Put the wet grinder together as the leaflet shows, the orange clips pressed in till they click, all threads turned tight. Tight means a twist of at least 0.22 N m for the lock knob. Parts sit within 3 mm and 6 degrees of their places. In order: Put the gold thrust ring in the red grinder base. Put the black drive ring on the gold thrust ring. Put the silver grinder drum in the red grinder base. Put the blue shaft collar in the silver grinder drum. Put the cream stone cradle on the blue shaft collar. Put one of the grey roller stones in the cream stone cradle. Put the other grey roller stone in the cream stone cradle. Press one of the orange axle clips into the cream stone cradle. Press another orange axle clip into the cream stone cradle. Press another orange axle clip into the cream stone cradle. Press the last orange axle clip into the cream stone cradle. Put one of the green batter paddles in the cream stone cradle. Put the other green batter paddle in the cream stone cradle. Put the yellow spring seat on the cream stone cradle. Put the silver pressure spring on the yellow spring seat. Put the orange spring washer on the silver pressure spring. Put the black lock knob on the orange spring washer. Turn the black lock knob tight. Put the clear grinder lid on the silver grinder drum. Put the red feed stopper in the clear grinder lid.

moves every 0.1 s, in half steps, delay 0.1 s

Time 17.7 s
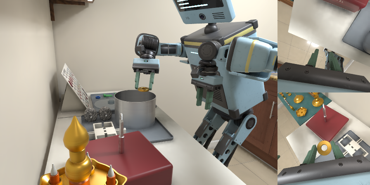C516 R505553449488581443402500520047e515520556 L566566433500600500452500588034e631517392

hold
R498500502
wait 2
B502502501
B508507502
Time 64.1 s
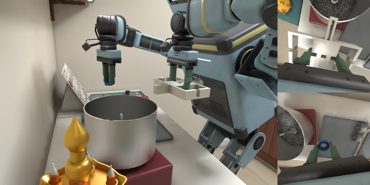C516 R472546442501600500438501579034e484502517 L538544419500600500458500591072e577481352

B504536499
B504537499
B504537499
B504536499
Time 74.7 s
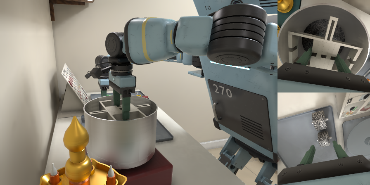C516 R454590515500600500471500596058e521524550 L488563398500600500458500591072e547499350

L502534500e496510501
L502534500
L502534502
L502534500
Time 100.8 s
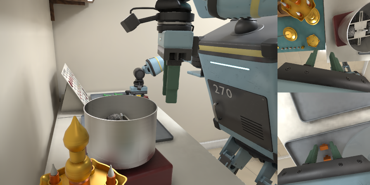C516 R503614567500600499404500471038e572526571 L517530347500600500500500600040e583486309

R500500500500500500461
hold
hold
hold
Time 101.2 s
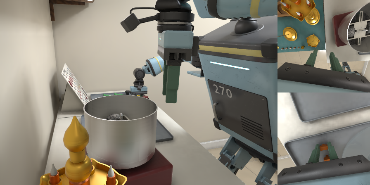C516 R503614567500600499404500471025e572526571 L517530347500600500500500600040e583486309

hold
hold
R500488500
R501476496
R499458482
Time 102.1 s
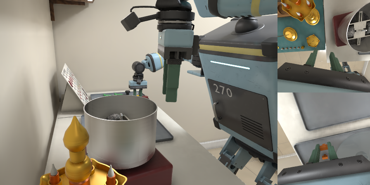C516 R501600553502600501405502470024e572525571 L517531347501600500500500600040e582487308

R489444389501496494500
R491446389501498494500
R489446389499498494500
R489446389499498494500
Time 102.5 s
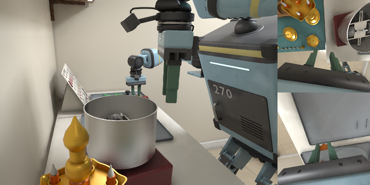C516 R499589532505600502405505469024e563524570 L517530347500600500500500600040e583486309

R489444389501498494500
R489444389501496494500
R489446391501496496500
R491446391501498496500e403480450
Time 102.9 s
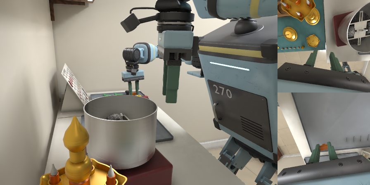C516 R496577507508600503406509467024e544523564 L517530347500600500500500600040e583486309

R491446391501498494500
R489444391503498494500
R489448389503498494500
R489446389501498496500e419464410
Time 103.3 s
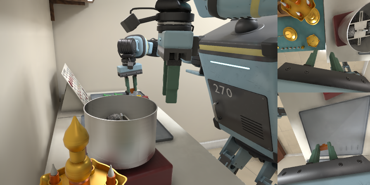C516 R493563480512599506407513465024e518516546 L517530347500600500500500600040e583486309

R489446391501496496500
R489444393501496496500
R489444391501498496500
R489446389501498496500e456460392
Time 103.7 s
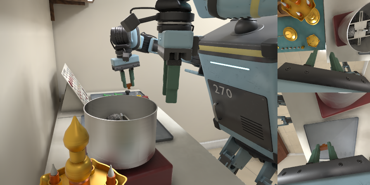C516 R490552459515599506408516463024e507510530 L517530347500600500500500600040e583486309

R489450389501498496500
R488456387501498496500
R488470383501498496500
R488494381501496496500e489486377
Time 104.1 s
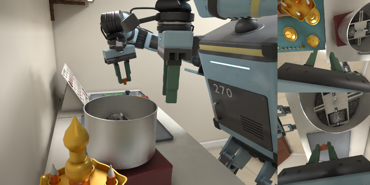C516 R487542433519598508410520462024e498503505 L517530347500600500500500600040e583486309

R488520383503496496500
R486544395500498498500
R489566413500498498500
R492578450
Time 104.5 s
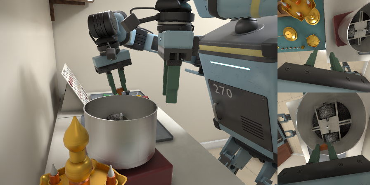C516 R485549407522597510412524460024e497505474 L517530347500600500500500600040e583486309

R497576483e496536487
R498558502e495520505
R499536504e497514508
R500518502
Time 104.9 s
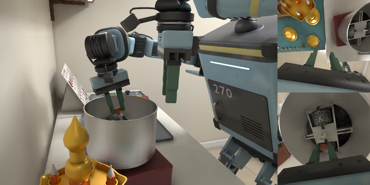C516 R484561405522597510412524460024e496510472 L517530347500600500500500600040e583486309

hold
hold
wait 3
R500508500
R502516500500500498500
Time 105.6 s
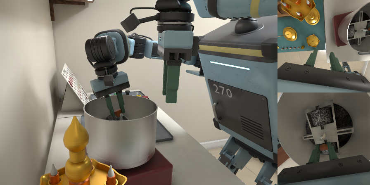C516 R484563405522597510412524460024e496512473 L517530347500600500500500600040e583486309

R502526500
R502530500
R500526502
R498518502
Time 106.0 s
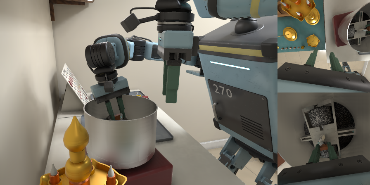C516 R485568405523597510412525460024e496514473 L517530347500600500500500600040e583486309

R496510499
R492504499500500502500
R496504499497500508500
R500504500493500517500
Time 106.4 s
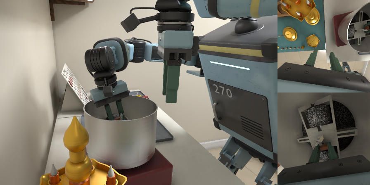C516 R484570405523597510412525460024e496516472 L517530347500600500500500600040e583486309

R504506503488500526500
R505506505485500532500e495482544
R506502503489500520500
hold
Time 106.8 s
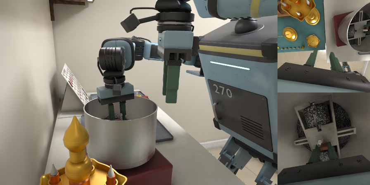C516 R484572406501600501409502459024e495513481 L517530347500600500500500600040e583486309

R502500500500500500500
hold
hold
R500508502498500500500
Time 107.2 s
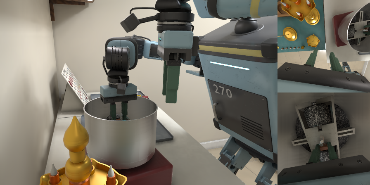C516 R485572406501600500409501459024e495513482 L517530347500600500500500600040e583486309

R500516502496500497500
R500524502
R500532502
R500532502500500498500
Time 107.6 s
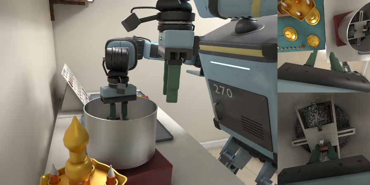C516 R485572406501600498409500459024e495514483 L517530347500600500500500600040e583486309

R502530502
R502518502502500498500
R502508502504500499500
R502504502
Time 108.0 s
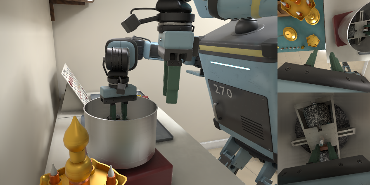C516 R485572406501600498409500459024e495514483 L517531347500600500500500600040e583486308

hold
R502504502502500500500
hold
hold
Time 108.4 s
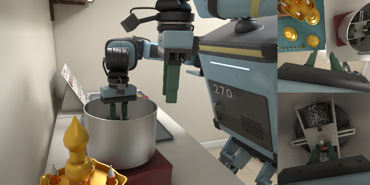C516 R485572406501600499409500459024e495514482 L517530347500600500500500600040e583486309

R500502502
R500498502
R502496502504500501500
hold
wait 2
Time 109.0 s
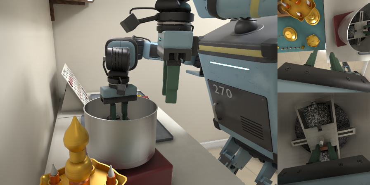C516 R485572406500600500409500459024e495513482 L517530347500600500500500600040e583486309

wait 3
R500500500
R500504500500500498510
R500504500500500500507
hold
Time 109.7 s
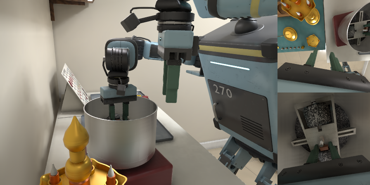C516 R485572406501600500409501459034e495514481 L517530347500600500500500600040e583486309

hold
R500500498
R500490498
R500476500
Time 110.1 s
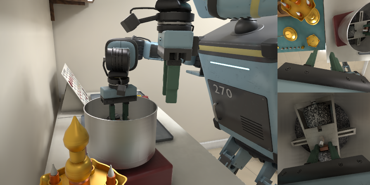C516 R485572405500600501409501459031e495513481 L517530347500600500500500600040e583486309

R500454500e504470501
R500434502
R501422508
R503422521500500498507
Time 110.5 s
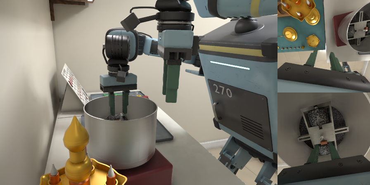C516 R485561406500600500409500459031e495508481 L517530347500600500500500600040e583486309

R504430551
R507446586e506472580
R507460608500502500500e510482605
R508474617e517496612
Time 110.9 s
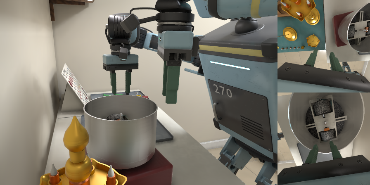C516 R486547420500600500409501459038e497502492 L517530347500600500500500600040e583486308

R508496619500502500500e522508615
R507518621e528524616
R508532619500504498500e535530611
R508542615e544534606
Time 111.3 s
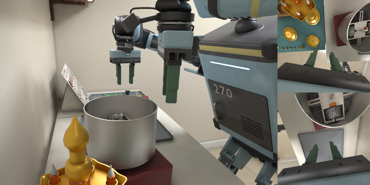C516 R488547446500600500408500461038e502503517 L517530347500600500500500600040e583486309

R508546615502502500500e553536601
R508546615502502500500e562538597
R507544612500502500500e570536592
R507544612500502500500
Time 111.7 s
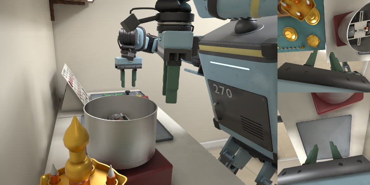C516 R490557471500600500407500463038e514511540 L517530347500600500500500600040e583486308

R507546612
R507546612500502500500
R507544612
R507544612502504500500
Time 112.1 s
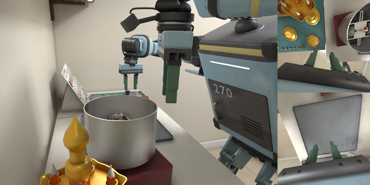C516 R492568500500600499407500464038e538521561 L517530347500600500500500600040e583486309

R507546612
R506546614e587520536
R506544614500502502500e583520527
R505544612e574518520
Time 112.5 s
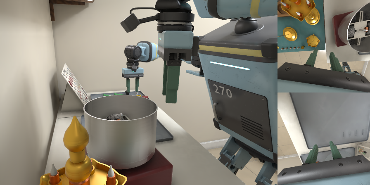C516 R494577522501600500406501466038e552524567 L517531347500600500500500600040e583486308

R505544612502502502500e563510512
R506546614502504500500e553506508
R506546614e547506507
R507544612e536502504
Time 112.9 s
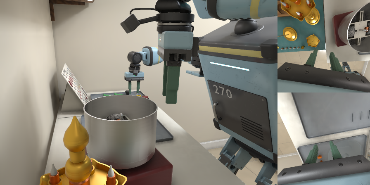C516 R496588550500600500405500468038e570527571 L517530347500600500500500600040e583486309

R507544612502502500500e526504502
R507546608502504500500
R504534592
R504528576
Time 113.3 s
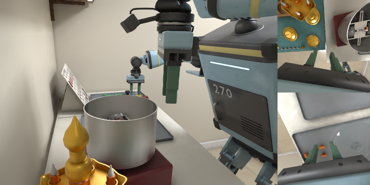C516 R498597573500600500405500470038e573527571 L517530347500600500500500600040e583486309

R504520551
R501512531
R500506514
hold
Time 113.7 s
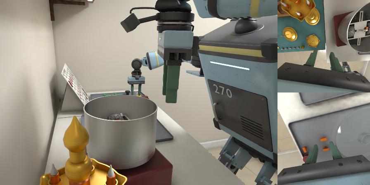C516 R499601581500600500405500470038e573527571 L517530347500600500500500600040e583486309

hold
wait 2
R500506498500502500500
R500518498
R500532498500502500500e496508499
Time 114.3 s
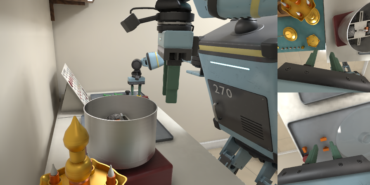C516 R499602581500600500405500470038e572527571 L517530347500600500500500600040e583486309

R500544500e494512499
R500544500
R500538500
R500526500
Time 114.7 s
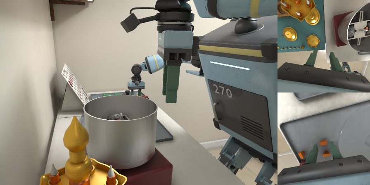C516 R499612581500600500404500471038e570529571 L517530347500600500500500600040e583486309

R500518500
R500510500
R500504500
hold
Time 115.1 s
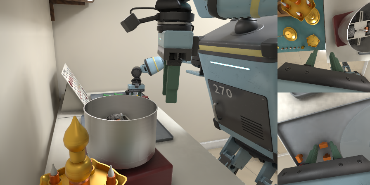C516 R499614581500600500404500471038e568529571 L517530347500600500500500600040e583486309

R500500500500502500461
hold
R500500500500500500500
hold
hold
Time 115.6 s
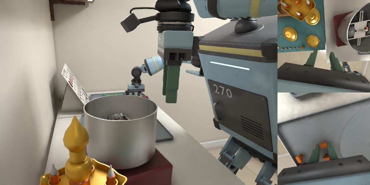C516 R499614581500600500404500472025e568529571 L517530347500600500500500600040e583486309

hold
R500488500
R500476498
R501460484
R500448464500498498500
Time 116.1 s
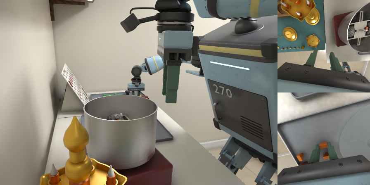C516 R499612581500600500404500471024e570529571 L517530347500600500500500600040e583486309

R499446431e508496501
R497450404501498496500
R495450392501498496500e488500500
R495452388501498494500e478498497
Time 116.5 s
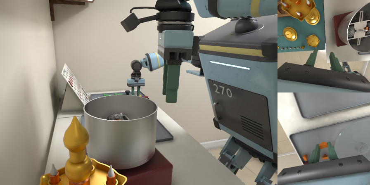C516 R498599564502600501405502470024e571527571 L517530347500600500500500600040e583486309

R495450388501498494500e468496497
R499452391501496494500
R495448390499496496500
R497450388499498494500
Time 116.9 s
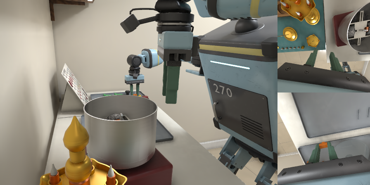C516 R497589542504600503405505469024e565526570 L517530347500600500500500600040e583486309

R497450390501498494500
R497450390501498496500
R497450390501498496500
R497450390501498496500
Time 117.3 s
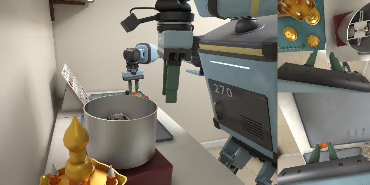C516 R496578518507600504406508467024e549523567 L517530347500600500500500600040e583486309

R495450390501498494500
R495450390501498494500
R495450390501498496500e411468435
R497450390501498496500
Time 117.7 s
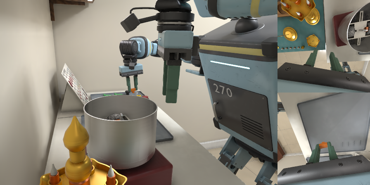C516 R494567494511599505407512466024e529519556 L517530347500600500500500600040e583486309

R497450390501498496500
R497450390501498496500
R495450392501498496500
R495450392501496496500e447460402
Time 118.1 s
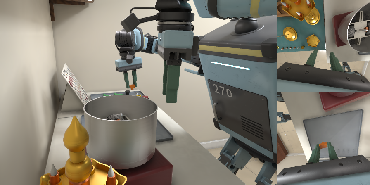C516 R493554466514599506408515464024e508509532 L517530347500600500500500600040e583486309

R497452390501496496500e454458396
R495454388501498496500e467464391
R495460388501498496500e471468386
R496470386e480474385
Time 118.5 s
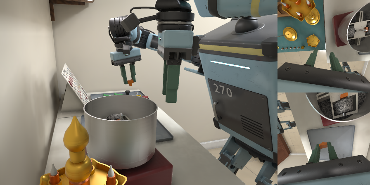C516 R492545445517598507409518462024e501502514 L517530347500600500500500600040e583486309

R494486382500498498500e486486382
R495506380501498496500e493496377
R495518380501496496500
R494526384500496498500
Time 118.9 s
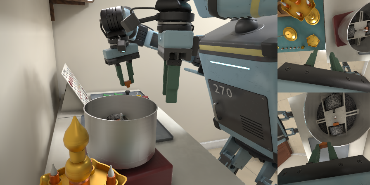C516 R491542415520597509411522461024e498499480 L517530347500600500500500600040e583486309

R494544396500498498500
R495562416
R495572453e506534452
R496572485e498528489
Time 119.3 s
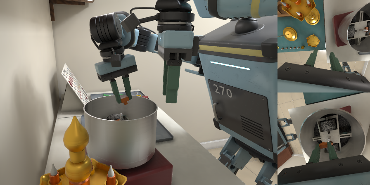C516 R490552394522597510412525460024e500506461 L517530347500600500500500600040e583486309

R496556499
R498534502
R500516502
hold
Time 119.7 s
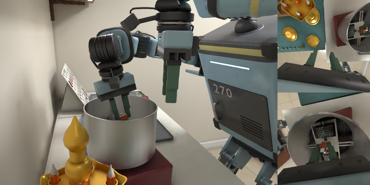C516 R489562394522597510412524460024e499509462 L517530347500600500500500600040e583486309

hold
hold
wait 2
R500508500500502498500
R498518500
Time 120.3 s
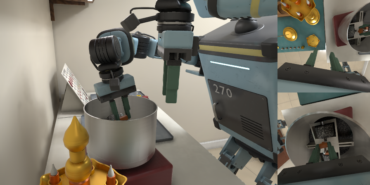C516 R489563394522597510412524460024e499510462 L517530347500600500500500600040e583486309

R498526500502502498500
R500530500
R500526498
R500520498
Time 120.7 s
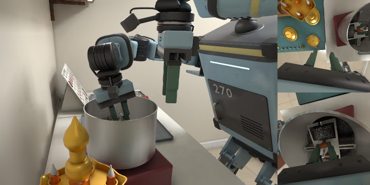C516 R489568394523597511411525461024e499513461 L517530347500600500500500600040e583486309

R496510497
R492504497498500502500
R494502497495500507500
R496504497491500517500
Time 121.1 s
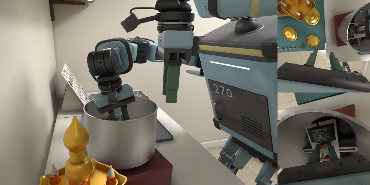C516 R489570393523597511411526461024e499515461 L517530347500600500500500600040e583486309

R500506500487500528500
R504508503484502536500e491470547
R504504503488502524500e495476532
R502500502497500508500
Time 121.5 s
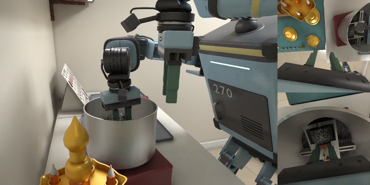C516 R490572393501600501408502460024e497510469 L517530347500600500500500600040e583486308

hold
hold
hold
hold
